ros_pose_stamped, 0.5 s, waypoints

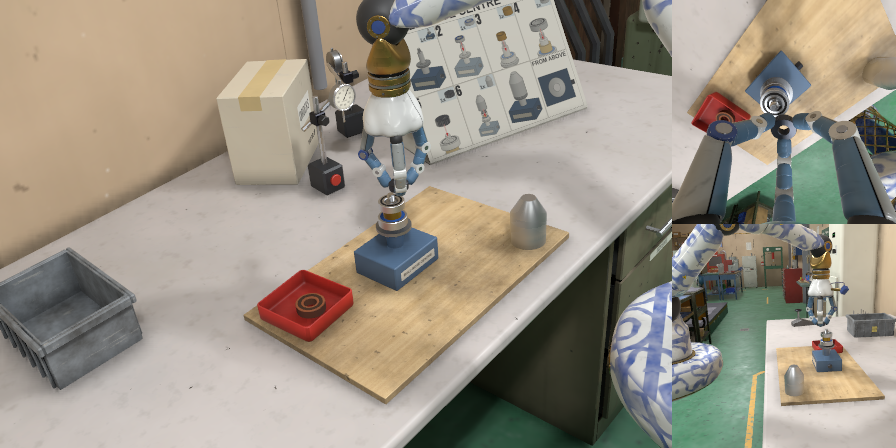R 565 -112 182, 0 0 -100, -100 8 0, 24, tips 0 -20 146, 17 10 146, -17 10 146. Base. Camera 190 803 736, 40 -75 -53, -91 -40 -12
pose: {position: {x: 0.5649, y: -0.1118, z: 0.1824}, orientation: {x: -0.680, y: 0.733, z: 0.000, w: 0.000}}
gripper: {position: 0.0240}
thumb: {thumb_x: 0.0000, thumb_y: -0.0201, thumb_z: 0.1463}
index: {index_x: 0.0171, index_y: 0.0099, index_z: 0.1456}
middle: {middle_x: -0.0172, middle_y: 0.0103, middle_z: 0.1459}
base: {forward: 0.0000, left: 0.0000, turn_left: 0.000}

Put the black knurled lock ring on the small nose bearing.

pose: {position: {x: 0.5826, y: -0.1185, z: 0.1753}, orientation: {x: -0.711, y: 0.703, z: -0.003, w: 0.000}}
gripper: {position: 0.0091}
thumb: {thumb_x: 0.0000, thumb_y: -0.0101, thumb_z: 0.1421}
index: {index_x: 0.0060, index_y: 0.0040, index_z: 0.1402}
middle: {middle_x: -0.0062, middle_y: 0.0013, middle_z: 0.1399}
base: {forward: -0.0001, left: 0.0000, turn_left: 0.000}
